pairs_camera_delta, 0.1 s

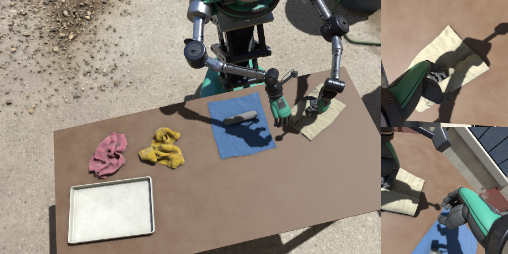R 395 -40 1367, 7 41 91, 45 80 -40, 24, tips 15 27 124, 21 66 125, 4 66 125, -13 67 122, -27 69 109. L 550 -106 1458, -35 -16 92, -51 -80 -33, 42, tips 15 -17 125, 21 -73 125, 4 -74 125, -13 -74 122, -28 -76 109. Base. Camera 2154, -7 -42 -91

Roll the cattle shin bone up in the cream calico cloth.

R: position x=+0 y=+0 z=+0 grip=+1 thumb thumb_x=+0 thumb_y=-1 thumb_z=+0 index index_x=+0 index_y=+1 index_z=+0 middle middle_x=+0 middle_y=+1 middle_z=+0 ring ring_x=+0 ring_y=+0 ring_z=+0 little little_x=-1 little_y=-1 little_z=+0 | L: position x=+0 y=+0 z=+2 grip=-20 thumb thumb_x=+0 thumb_y=-10 thumb_z=+0 index index_x=+0 index_y=+12 index_z=+0 middle middle_x=+0 middle_y=+12 middle_z=+0 ring ring_x=+0 ring_y=+12 ring_z=+0 little little_x=+0 little_y=+12 little_z=+0 | base forward=+0 left=+0 turn_left=+0.0
